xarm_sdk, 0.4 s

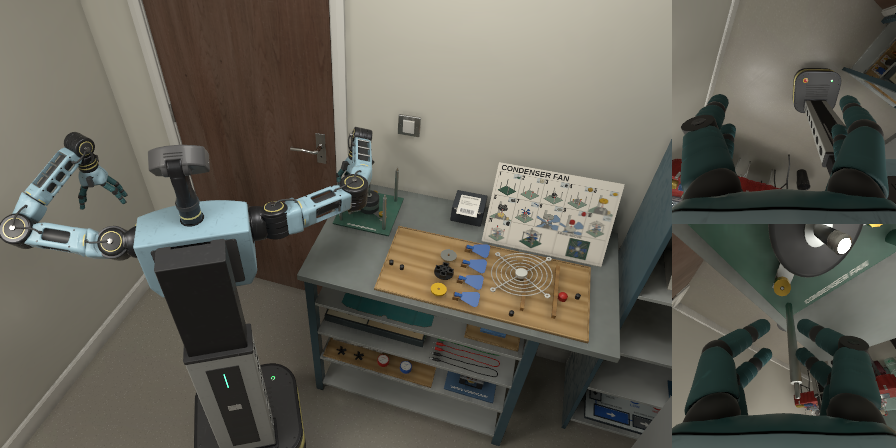R 421 -521 139, -15 29 -94, -93 -38 3, 27, tips 19 -22 131, 19 22 131, -19 22 131, -19 -22 131. L 339 321 314, 0 0 -100, 0 -100 0, 112, tips 19 66 131, 19 -66 131, -19 -66 131, -19 66 131. Base. Camera -1145 -244 1457, 72 -10 -69, -18 -98 -4
right.set_servo_cartesian([421.1, -520.6, 139.4, 178.4, 19.1, -68.3])
right.set_gripper_position(206)
right.move_thumb(18.7, -21.7, 130.9)
right.move_index(18.6, 21.5, 130.6)
right.move_middle(-18.6, 21.5, 131.1)
right.move_ring(-18.6, -22.1, 130.7)
left.set_servo_cartesian([338.7, 321.3, 313.8, -180.0, 0.1, 0.0])
left.set_gripper_position(850)
left.move_thumb(18.6, 66.1, 131.1)
left.move_index(18.6, -66.1, 131.0)
left.move_middle(-18.6, -66.1, 131.0)
left.move_ring(-18.6, 66.1, 131.0)
base.move(0.0, 0.0, 0.0)

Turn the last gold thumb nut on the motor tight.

right.set_servo_cartesian([420.9, -520.9, 75.3, 178.4, 18.9, -68.4])
right.set_gripper_position(212)
right.move_index(18.6, 22.5, 130.6)
right.move_ring(-18.6, -22.2, 131.1)
left.set_servo_cartesian([339.2, 321.2, 313.6, -180.0, 0.1, 0.0])
base.move(0.1, 0.0, 0.0)
